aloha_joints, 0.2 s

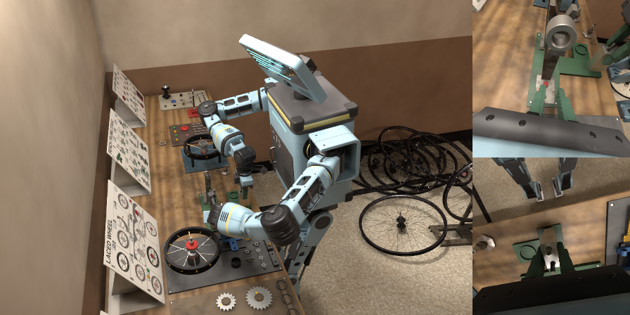R joints 87 15 -105 124 -110 82 -67, 241 -18 66, 2 0 -100, -1 100 0, 24. L joints 89 44 -113 104 -57 33 -67, 382 88 63, -10 -70 -71, -99 14 0, 22. Torso joints 516. Base. Camera 572 1213 1166, -19 -79 -58, -97 24 -1
[1.562, 0.776, -1.974, 1.816, -0.998, 0.581, -1.174, 0.20, 1.513, 0.253, -1.839, 2.170, -1.923, 1.432, -1.177, 0.22, 0.516, 0.000, 0.000, 0.000]

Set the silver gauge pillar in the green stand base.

[1.629, 0.790, -1.995, 1.862, -1.023, 0.598, -1.104, 0.37, 1.515, 0.254, -1.837, 2.172, -1.921, 1.433, -1.176, 0.31, 0.516, 0.000, 0.000, 0.000]
